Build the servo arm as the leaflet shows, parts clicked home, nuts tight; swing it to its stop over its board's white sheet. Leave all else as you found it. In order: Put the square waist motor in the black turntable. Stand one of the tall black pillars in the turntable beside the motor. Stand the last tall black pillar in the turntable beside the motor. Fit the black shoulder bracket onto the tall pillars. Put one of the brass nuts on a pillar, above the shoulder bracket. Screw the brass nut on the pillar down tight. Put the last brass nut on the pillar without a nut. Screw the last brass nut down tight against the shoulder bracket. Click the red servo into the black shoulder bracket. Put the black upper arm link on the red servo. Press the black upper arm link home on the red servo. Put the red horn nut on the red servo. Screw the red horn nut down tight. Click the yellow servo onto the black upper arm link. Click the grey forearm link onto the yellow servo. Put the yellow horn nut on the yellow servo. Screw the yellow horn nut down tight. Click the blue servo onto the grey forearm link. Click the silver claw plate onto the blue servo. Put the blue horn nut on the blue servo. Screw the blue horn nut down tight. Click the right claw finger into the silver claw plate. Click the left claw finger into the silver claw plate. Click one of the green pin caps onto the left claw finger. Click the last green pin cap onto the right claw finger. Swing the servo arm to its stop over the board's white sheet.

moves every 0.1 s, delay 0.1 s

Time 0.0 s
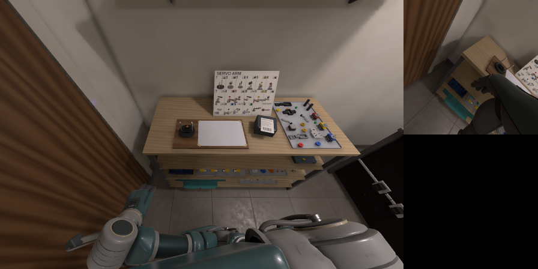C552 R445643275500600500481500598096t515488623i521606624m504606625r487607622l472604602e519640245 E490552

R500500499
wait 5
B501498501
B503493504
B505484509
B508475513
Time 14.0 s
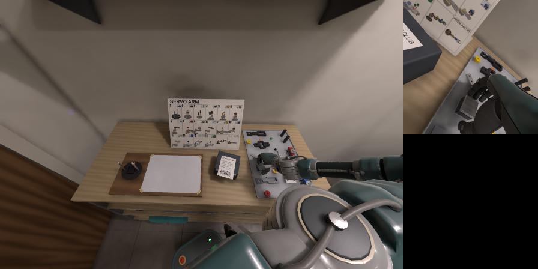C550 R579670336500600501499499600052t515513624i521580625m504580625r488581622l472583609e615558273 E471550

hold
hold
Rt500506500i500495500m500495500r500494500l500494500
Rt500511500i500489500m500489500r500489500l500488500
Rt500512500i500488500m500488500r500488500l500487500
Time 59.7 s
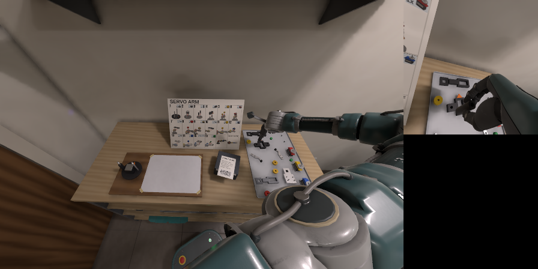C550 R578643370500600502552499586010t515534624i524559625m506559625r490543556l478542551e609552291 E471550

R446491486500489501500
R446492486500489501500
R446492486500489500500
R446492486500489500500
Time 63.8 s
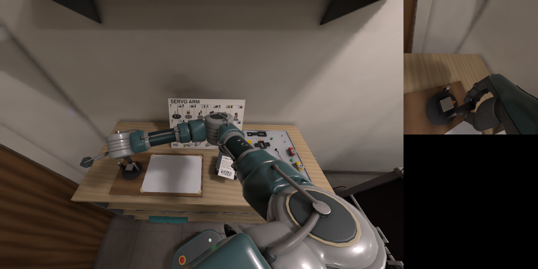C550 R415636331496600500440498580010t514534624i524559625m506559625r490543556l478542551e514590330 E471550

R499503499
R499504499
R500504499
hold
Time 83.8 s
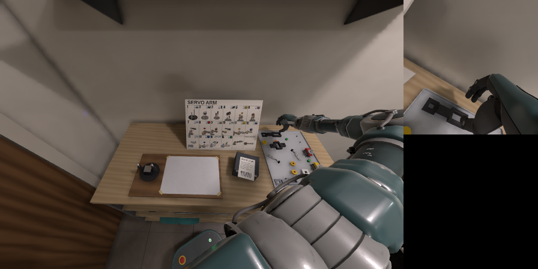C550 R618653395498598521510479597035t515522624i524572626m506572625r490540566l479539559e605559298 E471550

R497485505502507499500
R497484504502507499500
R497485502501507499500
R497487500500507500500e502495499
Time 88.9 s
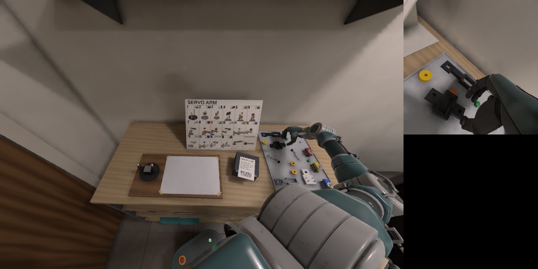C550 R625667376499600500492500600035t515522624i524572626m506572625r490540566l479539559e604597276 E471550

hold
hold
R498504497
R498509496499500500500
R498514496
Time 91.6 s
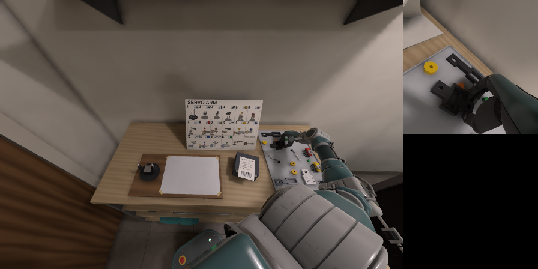C550 R625675375499600499492501600018t515531624i524563625m506564625r491540559l479539554e599604278 E471550

R499487499
Rr500501499l500501499
hold
R498499499
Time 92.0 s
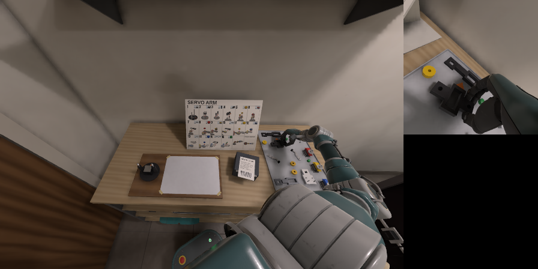C550 R625670375499600499492501600018t515531624i524563625m506564625r490540557l478540552e601603276 E471550

Rr500501499l500501499
R498497499
R494485498
R487472496r500502499
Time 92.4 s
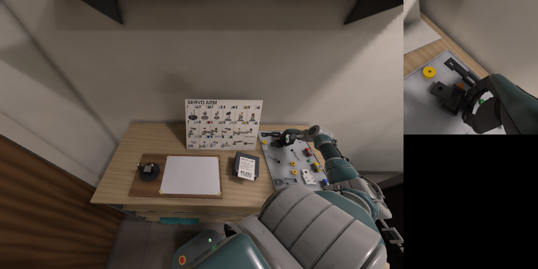C550 R624669375499600499492501600018t515531624i524563625m506564625r490541556l478542551e601603276 E471550

R476466492e509493482
R466466490500501501500e507496480
R458470489e505497481
R454475489500501500500e503499484
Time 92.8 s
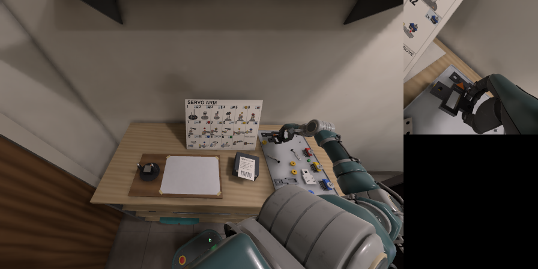C550 R611654372499600500493500600018t515531624i524563625m506564625r490543556l478542551e606599266 E471550

R452480488e501501487
R451481488500501501500e500502491
R450484487e499503493
R450486487e498504497
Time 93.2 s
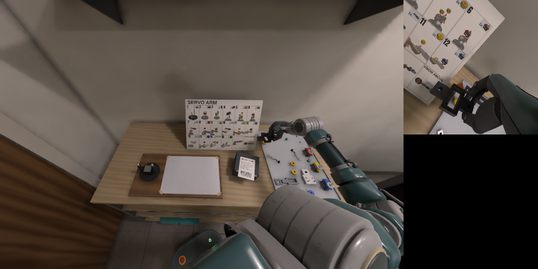C550 R593646367500600500495500600018t515531624i524563625m506564625r490543556l478542551e606600261 E471550

R449488488500501500500e497505501
R449489488e496506504
R449489488e496505507
R451490488500501500500e497504510
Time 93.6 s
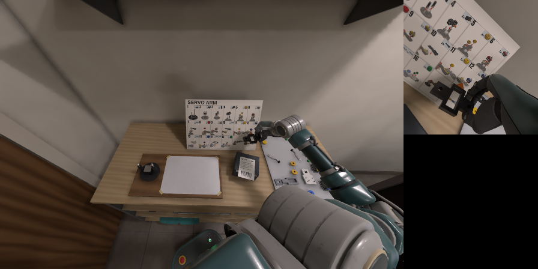C550 R572641362500600500497500600018t515531624i524563625m506564625r490543556l478542551e605602261 E471550

R464493492e499502509
R479496495500500501500e498502506
R486498496
R489498496500500500500e505491505
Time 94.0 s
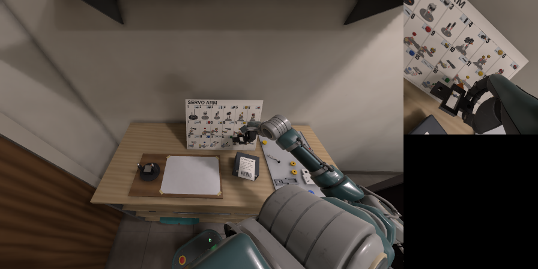C550 R558639359500600501498499600018t515531624i524563625m506564625r490543556l478542551e604604265 E471550

R492496497501501499500e523453514
R486498495500500500500e529428525
R481500494499499502500e516445525
R477499494e503471522
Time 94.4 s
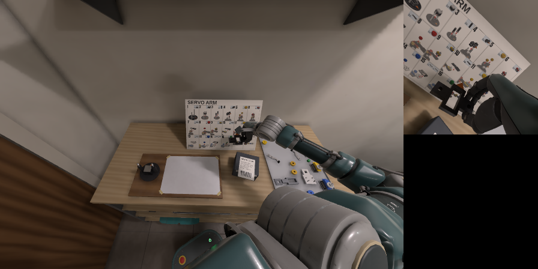C550 R553638358500600501498499600018t515531624i524563625m506564625r490543556l478542551e611586271 E471550

R466496491e498469532
R454495487499501500500e490454552
R448495486e480448563
R447496486500501500500e469454563
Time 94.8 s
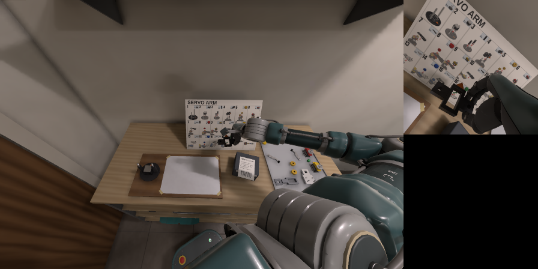C550 R537636354500600501498499600018t515531624i524563625m506564625r490543556l478542551e610569287 E471550

R447496487e461468560
R447496486500501501500e457483552
R447497485499501501500e455497545
R448497486e452503540
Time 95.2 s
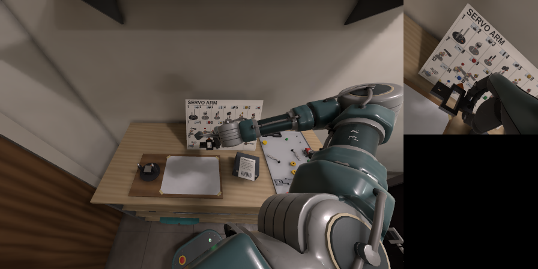C550 R514635348499600501500499600018t515531624i524563625m506564625r490543556l478542551e593554313 E471550

R448498486500501500500e449503537
R449499486e444503532
R449500486500501500500e444500528
R449500486e441501522
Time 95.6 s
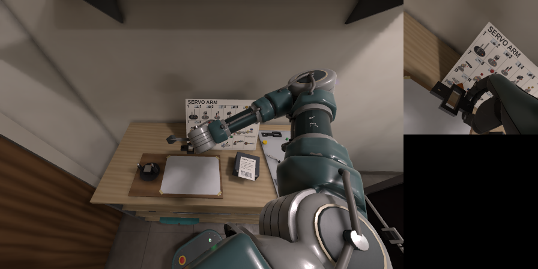C550 R492634342499600501501499600018t515531624i524563625m506564625r490543556l478542551e570555330 E471550

R448500486500501501500e440504516
R448501486e442506511
R449501486
R449504486501501500500
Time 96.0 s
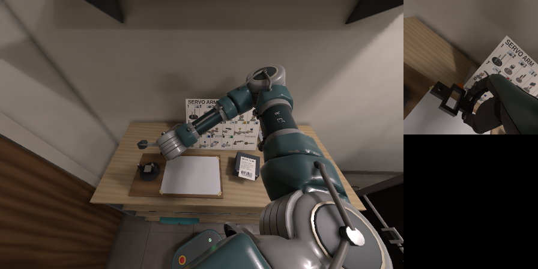C550 R469634337499600501502499600018t515531624i524563625m506564625r490543556l478542551e544556338 E471550

R449506487e444511498
R451507487e449508495
R457509488500501501500
R466512490
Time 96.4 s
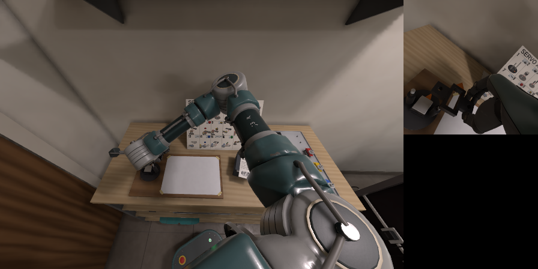C550 R448637331499600501504499600018t515531624i524563625m506564625r490543556l478542551e520560337 E471550

R478515493
R488516496
R496510498
hold
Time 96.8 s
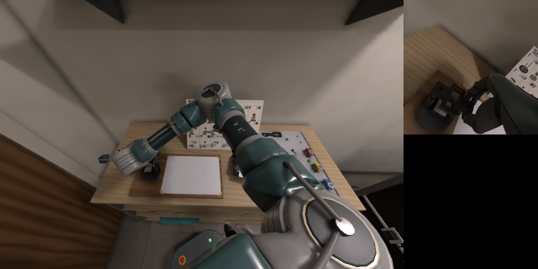C550 R439644329498600501505499600018t515531624i524563625m506564625r490543556l478542551e509566335 E471550

hold
hold
R500501499
R500503499501500499500
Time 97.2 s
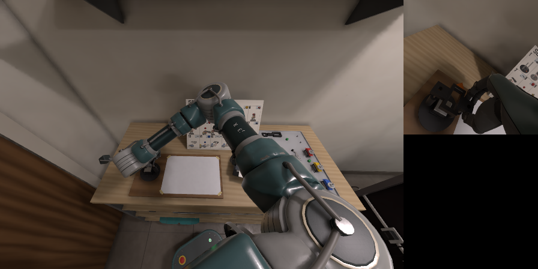C550 R439644329498600501504499600018t515531624i524563625m506564625r490543556l478542551e509567335 E471550

R500504499
R499503498
R500503498
R500503499
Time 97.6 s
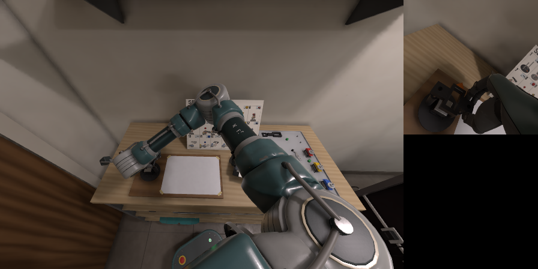C550 R439646329499600502504498600018t515531624i524563625m506564625r490543556l478542551e508568334 E471550

R500502499
hold
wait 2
R499502499
R499504499e497499499
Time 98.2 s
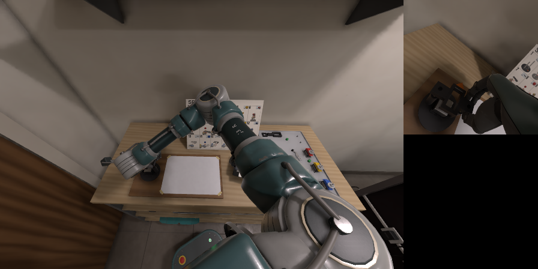C550 R439647329499600502505498600018t515531624i524563625m506564625r490543556l478542551e508568334 E471550

R500506498
R500505498
hold
R500501499
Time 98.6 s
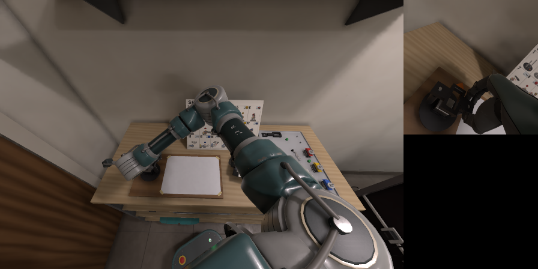C550 R439649329499600502505498600018t515531624i524563625m506564625r490543556l478542551e508569334 E471550

hold
hold
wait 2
R499502499
R499505499
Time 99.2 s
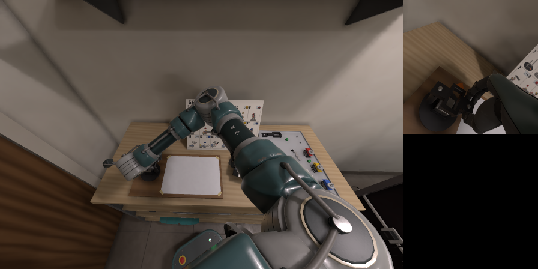C550 R439650329499600502505498600018t515531624i524563625m506564625r490543556l478542551e508570334 E471550

R500506498
R500505498
R500503498
hold
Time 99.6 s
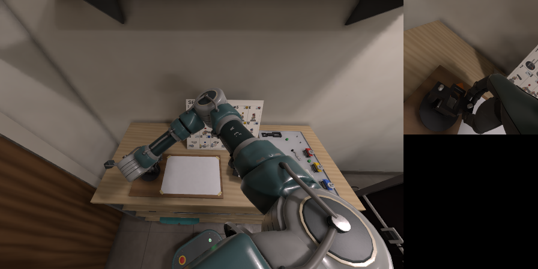C550 R439652329499600502505498600018t515531624i524563625m506564625r490543556l478542551e507571333 E471550

hold
R499500499
hold
Rt501516495i499491497m499491497
Rt501500500i500500501m500499500
Rt500499500i500501500m500501500
Rt500499500i500502500m500502500
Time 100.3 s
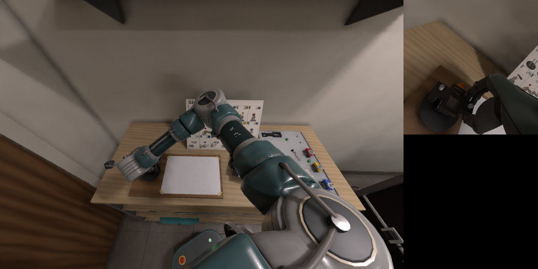C550 R439652329499600502505498600020t515530624i524564625m506564625r490543556l478542551e507571333 E471550

Rt500499499i500502499m500502499
Rt500498500i500503500m500503500
Rt500493500i500507500m500507500r500498504l500499503
Ri500505500m500505500
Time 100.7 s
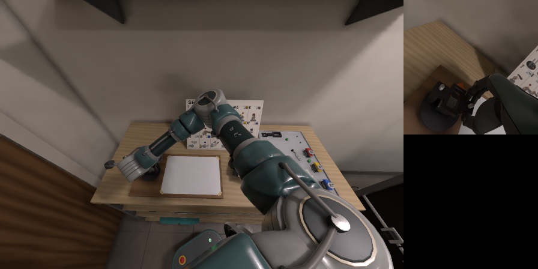C550 R439653329499600502505498600024t515527624i524566625m506567625r490543556l478542551e507571333 E471550

Rt500496500m500503500r500498507l501498506
Rl500499504
R500494499r500499504l500500503
R500484499l500500502
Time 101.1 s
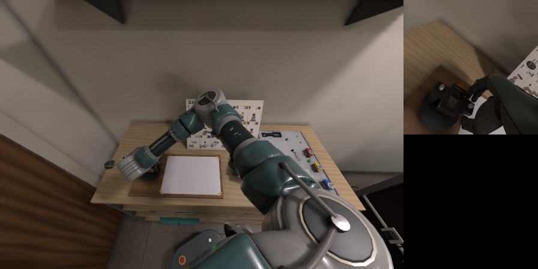C550 R439653329499600502505498600035t515522624i524571625m506572625r490541562l478540556e507571333 E471550

R500475499r500500502
R500471499r500500502e503482503
R499477499l501500501
R500489499
